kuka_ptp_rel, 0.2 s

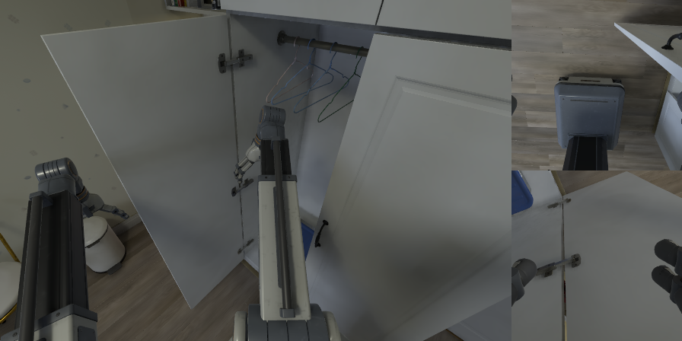R joints 46 109 90 15 -104 -117, 442 -493 1102, 24 11 -96, 25 95 17, 94, tips 0 -58 146, 12 53 147, -12 53 147. L joints -18 99 238 0 -99 108, 670 -27 1027, 0 0 -100, 0 -100 0, 126, tips 0 75 145, 12 -74 147, -12 -74 147. Torso joints 660. Camera 19 -63 1640, 52 -55 -65, -73 -68 0

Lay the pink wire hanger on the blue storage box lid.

R: PTP_REL {A1 2.85, A2 -0.06, A3 -2.8, A4 7.69, A5 4.08, A6 7.07}
R: GRIP(78.9)
R: SET_thumb({thumb_x 0.0, thumb_y 4.9, thumb_z 0.0})
R: SET_index({index_x 0.0, index_y -6.8, index_z -0.2})
R: SET_middle({middle_x 0.0, middle_y -6.8, middle_z -0.2})
